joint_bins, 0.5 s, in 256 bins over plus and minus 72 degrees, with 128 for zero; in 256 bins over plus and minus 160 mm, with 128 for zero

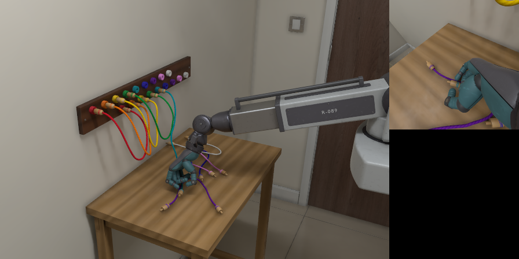R joints -11 75 131 29 -58 2, 649 235 26, -40 43 -81, 92 20 -35, 9, tips 17 28 104, 18 68 105, 6 37 87, -8 31 79, -18 32 70. Torso joints 703. Base. Camera 149 1295 784, 36 -83 -42, -91 -40 1

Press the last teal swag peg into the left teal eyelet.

128 124 136 129 131 125 10 128 132 129 128 125 128 128 128 128 128 128 127 128 128 128 128 128 128 128
